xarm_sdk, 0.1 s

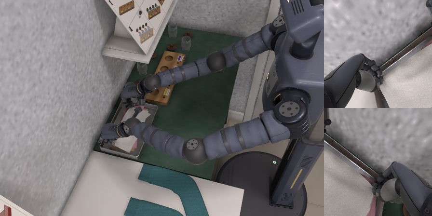R 736 -46 45, 14 -1 -99, 99 -5 14, 0, tips 15 33 123, 21 46 124, 4 44 124, -13 47 122, -28 49 109. L 759 159 57, 14 -3 -99, -97 19 -14, 0, tips 17 -41 122, 21 -57 123, 4 -47 126, -12 -47 121, -27 -89 109. Base. Camera 320 950 1372, 15 -60 -79, -98 -18 -5
right.set_servo_cartesian([735.7, -46.1, 44.9, 172.2, 0.0, 87.1])
right.set_gripper_position(0)
right.move_thumb(15.1, 33.2, 123.4)
right.move_index(20.9, 45.9, 124.0)
right.move_middle(4.0, 44.3, 124.5)
right.move_ring(-12.6, 47.0, 122.1)
right.move_little(-27.9, 49.0, 109.4)
left.set_servo_cartesian([759.0, 159.3, 56.8, -171.8, 0.1, -101.0])
left.set_gripper_position(0)
left.move_thumb(17.3, -40.8, 121.9)
left.move_index(20.9, -57.1, 123.3)
left.move_middle(3.8, -47.4, 125.9)
left.move_ring(-12.1, -47.4, 121.3)
left.move_little(-27.5, -88.8, 109.3)
base.move(0.0, 0.0, 0.0)

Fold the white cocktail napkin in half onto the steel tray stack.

right.set_gripper_position(2)
right.move_thumb(16.4, 40.6, 121.6)
right.move_index(20.5, 41.0, 122.3)
right.move_middle(4.1, 43.6, 124.1)
right.move_ring(-12.6, 46.9, 122.1)
right.move_little(-27.7, 49.6, 109.4)
left.set_servo_cartesian([757.0, 159.5, 71.2, -171.3, -0.2, -101.0])
left.move_thumb(16.1, -43.6, 120.9)
left.move_index(21.0, -57.2, 123.2)
left.move_middle(4.0, -43.6, 123.9)
left.move_ring(-12.2, -47.6, 121.4)
left.move_little(-27.0, -89.6, 109.1)
